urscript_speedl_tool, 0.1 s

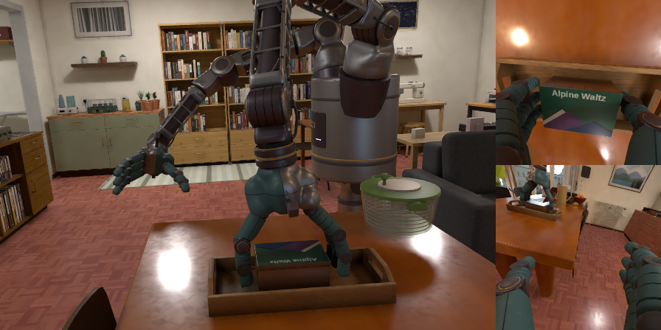R -358 363 1295, 13 26 -96, -96 -20 -19, 202, tips 0 -119 232, 37 117 234, 0 117 235, -37 117 234. L 78 409 748, 12 99 2, -99 12 -10, 174, tips 0 103 232, 37 -100 235, 0 -99 235, -37 -99 234. Camera 466, -1 23 97, 100 4 0

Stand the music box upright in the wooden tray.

speedl(in_tool([0.000, 0.000, 0.000, 0.00, 0.00, 0.00]), a=5) # right
rq_move(0) # right
set_thumb([0.000, 0.000, 0.000]) # right
set_index([0.000, 0.000, 0.000]) # right
set_middle([0.000, 0.000, 0.000]) # right
set_ring([0.000, 0.000, 0.000]) # right
speedl(in_tool([0.000, -0.002, -0.019, 0.00, 0.00, 0.00]), a=5) # left
rq_move(36) # left
set_thumb([0.000, 0.000, 0.000]) # left
set_index([0.000, 0.000, 0.000]) # left
set_middle([0.000, 0.000, 0.000]) # left
set_ring([0.000, 0.000, 0.000]) # left
